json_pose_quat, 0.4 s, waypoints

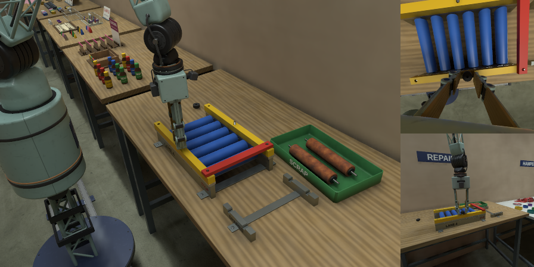R 421 -430 114, 0 0 -100, -26 -97 0, 42. Base. Camera 71 -1301 715, 37 76 -54, 86 -49 -10
{"arm": {"position": [0.421, -0.430, 0.114], "rotation": [0.000, 0.992, -0.129, 0.000], "gripper": 0.042}, "base": [0.000, 0.000, 0.000]}

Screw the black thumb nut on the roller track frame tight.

{"arm": {"rotation": [0.000, 0.982, 0.190, 0.000]}}
